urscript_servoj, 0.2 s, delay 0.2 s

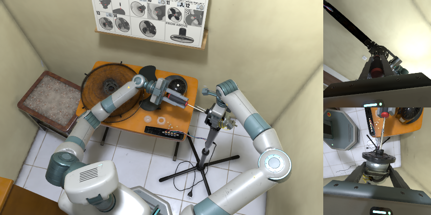R joints 113 32 -110 93 -72 83 -32, 640 -181 984, 0 -2 -100, 100 -2 0, 81. L joints 40 25 -32 88 -59 61 -107, 643 2 954, 1 -100 3, 78 2 63, 30. Torso joints 627. Base. Camera 37 -262 2259, 36 24 -90, 50 -87 -3
servoj([1.9735, 0.5541, -1.9174, 1.6254, -1.2496, 1.4483, -0.5637]) # right
rq_move(93) # right
servoj([0.6990, 0.4358, -0.5653, 1.5377, -1.0250, 1.0610, -1.8638]) # left
rq_move(195) # left
set_torso([0.627])
set_base([0.000, 0.000, 0.0000])

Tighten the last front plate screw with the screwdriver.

servoj([1.9734, 0.5551, -1.9166, 1.6264, -1.2500, 1.4459, -0.5634]) # right
rq_move(113) # right
servoj([0.7897, 0.5165, -0.7487, 1.5064, -0.8411, 0.9599, -0.9404]) # left
rq_move(215) # left
set_base([0.000, 0.000, 0.0003])
